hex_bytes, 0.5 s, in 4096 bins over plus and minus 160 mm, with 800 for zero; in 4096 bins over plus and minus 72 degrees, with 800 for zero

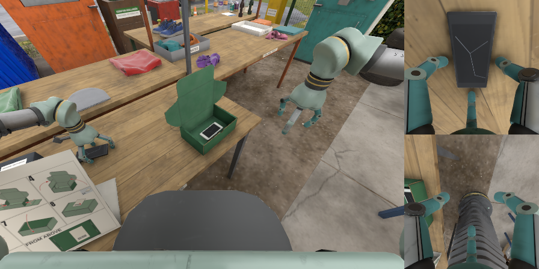R 320 378 373, 0 100 0, 34 0 -94, 93, tips 0 -54 146, 48 27 146, -47 27 146. L -477 564 378, 0 100 0, -78 0 63, 97, tips 0 57 147, 50 -28 146, -48 -28 146. Base. Head 0 50. Camera 1378, 0 77 64, 100 0 0

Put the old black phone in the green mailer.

8008008008008008005808008008008008008008008008007FC80480480080080081580074280176984D7FE8A08517FB800800800800800
